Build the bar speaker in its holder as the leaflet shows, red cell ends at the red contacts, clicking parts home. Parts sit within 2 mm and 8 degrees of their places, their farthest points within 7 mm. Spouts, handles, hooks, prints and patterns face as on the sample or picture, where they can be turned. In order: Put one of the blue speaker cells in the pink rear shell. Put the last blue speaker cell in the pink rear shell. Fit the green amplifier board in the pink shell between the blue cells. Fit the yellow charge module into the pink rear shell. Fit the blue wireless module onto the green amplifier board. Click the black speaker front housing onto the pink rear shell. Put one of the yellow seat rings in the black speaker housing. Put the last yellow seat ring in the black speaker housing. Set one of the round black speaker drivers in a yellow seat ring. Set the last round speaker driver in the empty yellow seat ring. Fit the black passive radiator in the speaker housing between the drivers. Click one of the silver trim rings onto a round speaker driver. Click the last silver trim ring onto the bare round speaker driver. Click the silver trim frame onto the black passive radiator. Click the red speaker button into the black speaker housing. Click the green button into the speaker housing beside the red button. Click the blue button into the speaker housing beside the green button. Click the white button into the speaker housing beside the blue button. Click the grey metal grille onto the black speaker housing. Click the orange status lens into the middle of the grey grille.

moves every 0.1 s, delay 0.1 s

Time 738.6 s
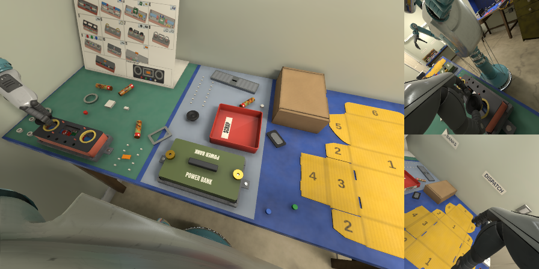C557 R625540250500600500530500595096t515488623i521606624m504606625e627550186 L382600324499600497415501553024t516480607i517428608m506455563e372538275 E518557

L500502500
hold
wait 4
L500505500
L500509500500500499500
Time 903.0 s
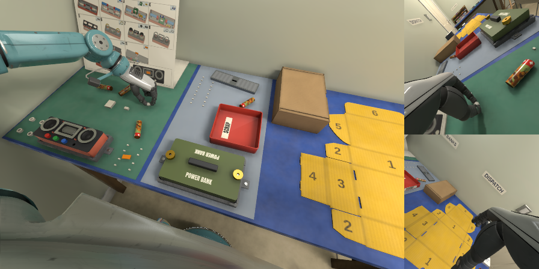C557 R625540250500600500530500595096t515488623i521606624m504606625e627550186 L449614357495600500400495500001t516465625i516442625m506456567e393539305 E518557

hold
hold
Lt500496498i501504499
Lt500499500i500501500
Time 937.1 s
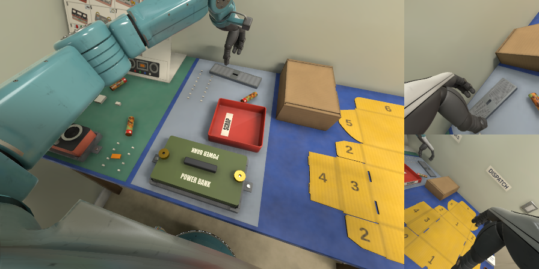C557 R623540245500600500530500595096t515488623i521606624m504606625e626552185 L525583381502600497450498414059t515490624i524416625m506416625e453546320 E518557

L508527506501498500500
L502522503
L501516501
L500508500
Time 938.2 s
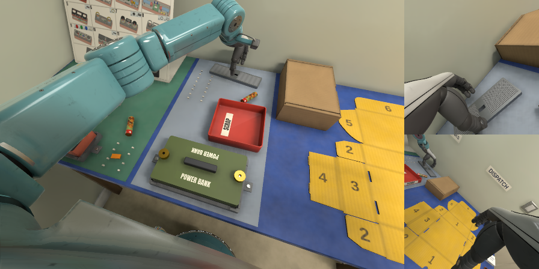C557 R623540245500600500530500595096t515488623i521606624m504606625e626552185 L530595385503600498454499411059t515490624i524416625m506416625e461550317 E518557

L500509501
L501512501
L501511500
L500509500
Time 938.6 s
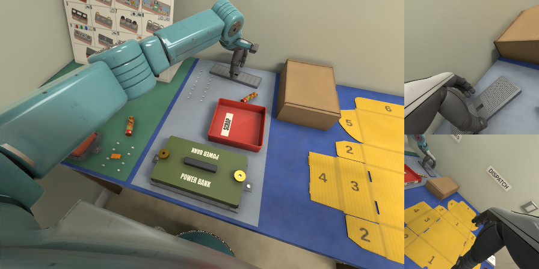C557 R623540245500600500530500595096t515488623i521606624m504606625e626552185 L530599385503600498454499411059t515490624i524416625m506416625e462551317 E518557

L500507500
L500504500
hold
hold
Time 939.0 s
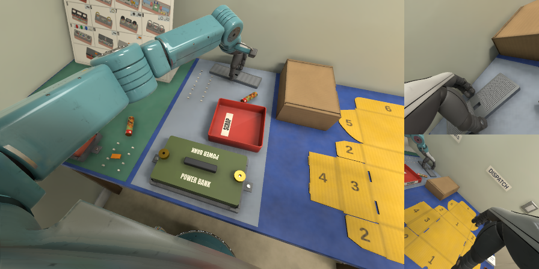C557 R623540245500600500530500595096t515488623i521606624m504606625e626552185 L530601385503600498454499411059t515490624i524416625m506416625e463553317 E518557

hold
Lt500495500i500505500m500505500
hold
Li500505500m500505500
Lt500496500i500505500m500505500
Lt500496500i500505500m500505500
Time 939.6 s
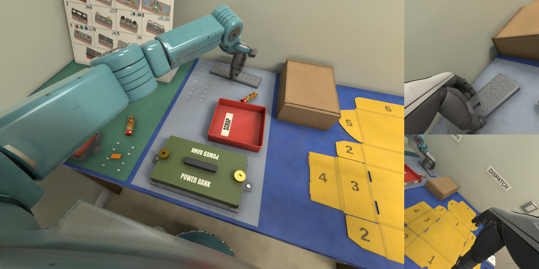C557 R623540245500600500530500595096t515488623i521606624m504606625e626552185 L530601385503600498454499411050t515486624i524421626m506421625e463553317 E518557

Lt500501500i500505500m501500500
Lt500497500i500502500m500501500
Lt500492499i500504499m500504499
Lt500492499
Lt500493499m500505499
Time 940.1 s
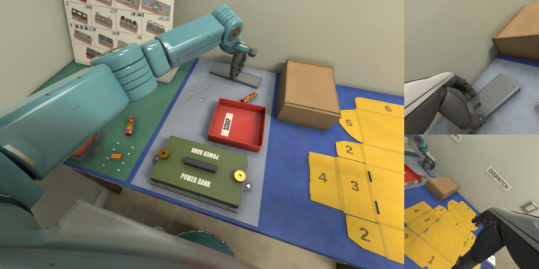C557 R623540245500600500530500595096t515488623i521606624m504606625e626552185 L530601385503600498454499411044t515483624i524425625m506423625e463553317 E518557

Lt500493499i500503499m500505499
Lt500492499i499504500
Lt500491499m500506499
Lt500490498i499505499
hold
L499500500t501488498i500506499m500507499
Lt501487498
L500499500t501485497i499507499m500508498
L500498500
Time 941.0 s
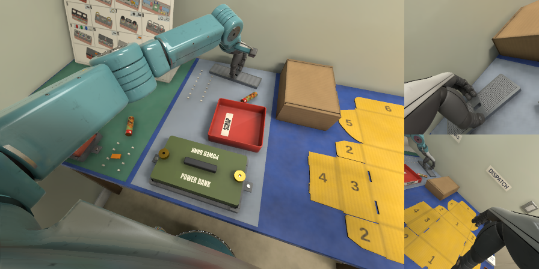C557 R623540245500600500530500595096t515488623i521606624m504606625e626552185 L530601385503600498454499411040t515481624i524427625m507425625e462553317 E518557

Lt501483497i499507499m499509498
L500497500
L500496500t502481496i499508498m499510497
L500494501
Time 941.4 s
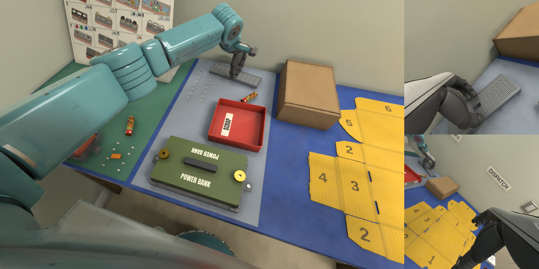C557 R623540245500600500530500595096t515488623i521606624m504606625e626552185 L530600385503600498454499411040t514481624i524427625m506425625e462552317 E518557

L500494501t502480496i499509498m500511497
L500496500
hold
L500500500
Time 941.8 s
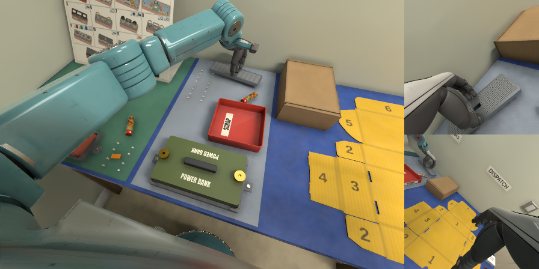C557 R623540245500600500530500595096t515488623i521606624m504606625e626552185 L530598385503600498454499411040t514481624i524428625m506425625e462551317 E518557

hold
hold
L500488500
L500474500
L498459499
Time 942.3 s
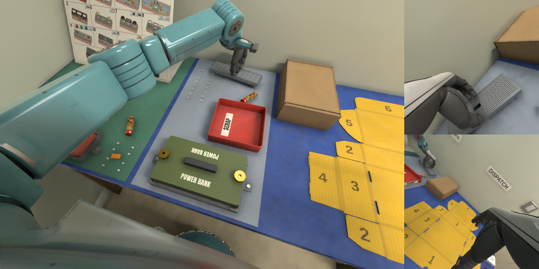C557 R623540245500600500530500595096t515488623i521606624m504606625e626552185 L530597385503600498454499411040t514481624i524428625m507425625e462551317 E518557

L494452497e489476506
L486449493
L476453488
L464467481500498500500
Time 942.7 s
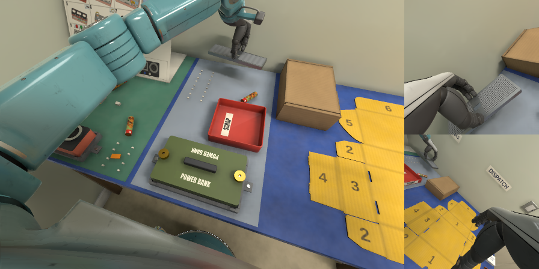C557 R623540245500600500530500595096t515488623i521606624m504606625e626552185 L527578384503600498454500411040t514481624i524428625m507425625e457542319 E518557

L454483476
L448495474499497500500
L447499473499497500500
L447501472499498501500e443505490
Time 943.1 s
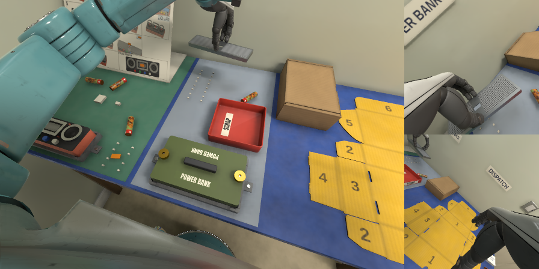C557 R623540245500600500530500595096t515488623i521606624m504606625e627552185 L510568374503600499456501410040t513481624i524428625m507425625e436542321 E518557

L447501472499498501500e444502486
L447501473499498500500
L447501473499497500500
L447501473499497501500
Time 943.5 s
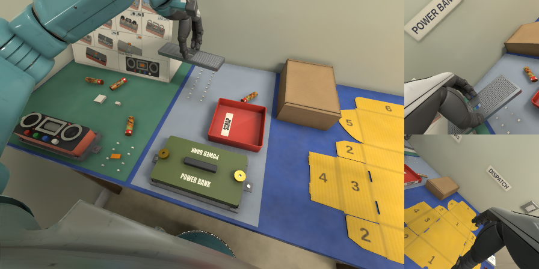C557 R623540245500600500530500595096t515488623i521606624m504606625e626552185 L488568363503600499459501409040t513481624i524428625m507425625e412544315 E518557

L447501472499498501500
L447501473499498500500
L447501473499498500500
L447501473499497501500
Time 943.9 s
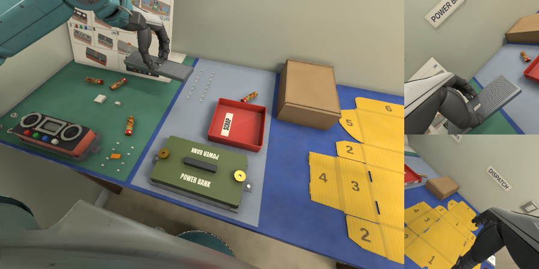C557 R623540245500600500530500595096t515488623i521606624m504606625e627552185 L466568351503600499463500407040t513481624i524428625m507425625e391543302 E518557

L447500473500497501500
L448500473
L448500473499498500500
L447500473499497500500
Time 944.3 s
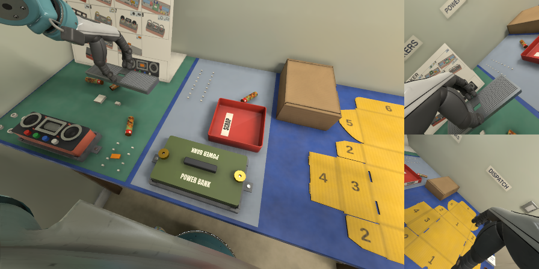C557 R623540245500600500530500595096t515488623i521606624m504606625e627552185 L444568339502600500466501406040t513481624i524428625m507425625e374536279 E518557

L447500473500497500500e485474428
L447499473500497501500e492481430
L447500473e499487434
L448503473499498500500e504492438
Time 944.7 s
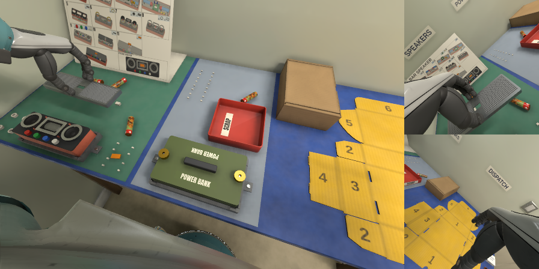C557 R623540245500600500530500595096t515488623i521606624m504606625e627552185 L422568328502600500470501405040t513481624i524428625m507425625e367526249 E518557

L451506475500497500500
L460516480
L471526485500499501500
L483530492
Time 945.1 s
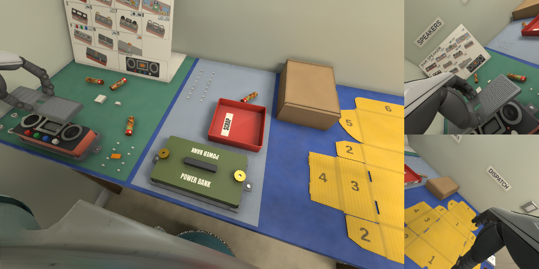C557 R623540245500600500530500595096t515488623i521606624m504606625e626552185 L402572317502600500473501404040t513481624i524428625m507425625e370524226 E518557

L492528496
L498522499
L500515500
L500508500
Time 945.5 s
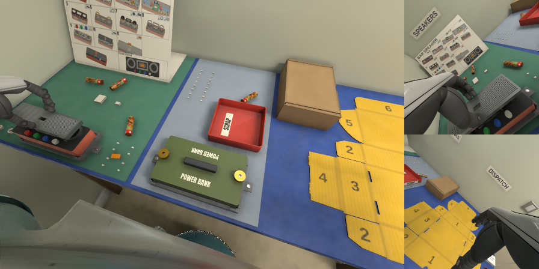C557 R623540245500600500530500595096t515488623i521606624m504606625e626552185 L397583315501600500473500404040t513481624i524428625m507425625e370524223 E518557

hold
hold
hold
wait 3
L500502500500499500500
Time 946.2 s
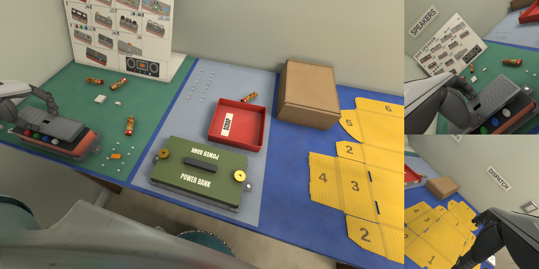C557 R623540245500600500530500595096t515488623i521606624m504606625e626552185 L397585315501600500473500404040t513481624i524428625m507425625e370524224 E518557

L500504501500498500500
hold
hold
hold
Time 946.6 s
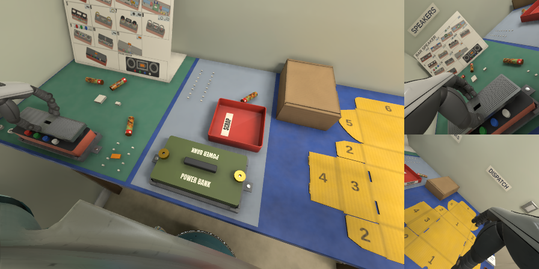C557 R623540245500600500530500595096t515488623i521606624m504606625e626552185 L397586315501600500475500403040t513481624i524428625m507425625e370524224 E518557

L500501499
L500502499
L500503499
L500503500e499504500
L500504500
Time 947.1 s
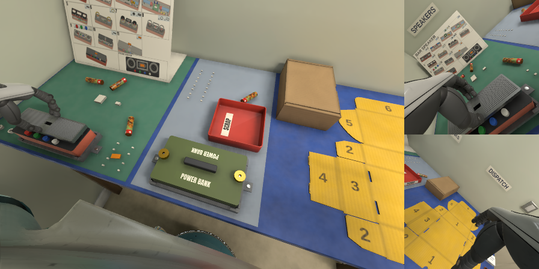C557 R623540245500600500530500595096t515488623i521606624m504606625e626552185 L397587315501600500475500403040t513481624i524428625m507425625e370524224 E518557

L500504500
L500504500
L501503500
hold
